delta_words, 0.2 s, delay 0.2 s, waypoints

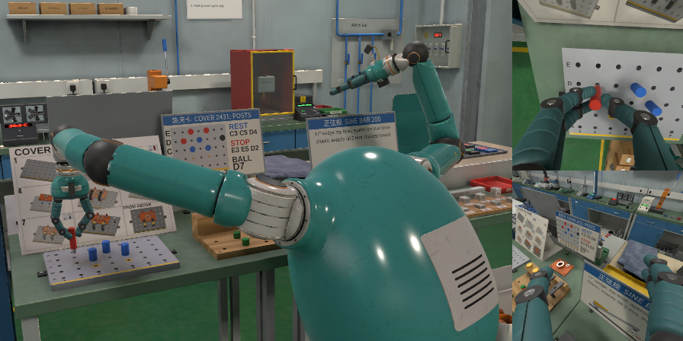R 264 144 1712, -77 42 49, 49 -11 86, 126, tips 0 -75 146, 12 74 147, -12 74 147. L -464 462 1336, -2 100 -1, 91 2 41, 6, tips 0 12 145, 12 -11 147, -12 -11 146. Base. Camera 547, 0 23 97, 100 1 0

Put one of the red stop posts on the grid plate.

R right 1 L right 1 down 15 away 1 tipnear 1 tipleft 2 close 6t500496498i500504498m500505498 B500500500
